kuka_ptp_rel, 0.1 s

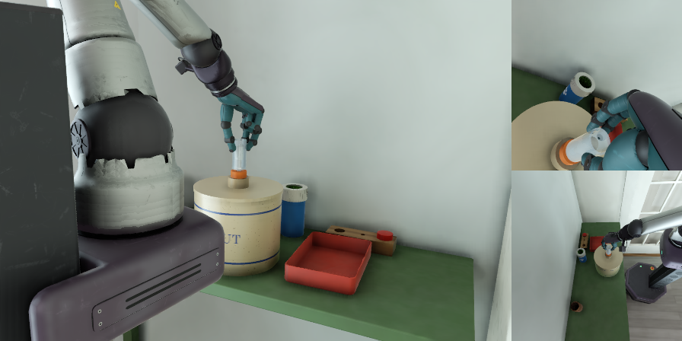R joints -82 28 -66 115 11 21 27, 496 163 272, 1 0 -100, 98 -17 1, 23, tips 15 28 124, 24 66 125, 5 66 125, -10 43 56, -22 42 51. Torso joints 800. Base. Camera -278 -438 445, 79 57 -23, 59 -81 3

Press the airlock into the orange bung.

PTP_REL {A1 0.84, A2 0.39, A3 0.93, A4 0.11, A5 0.38, A6 -0.65, A7 -0.16}
GRIP(7.8)
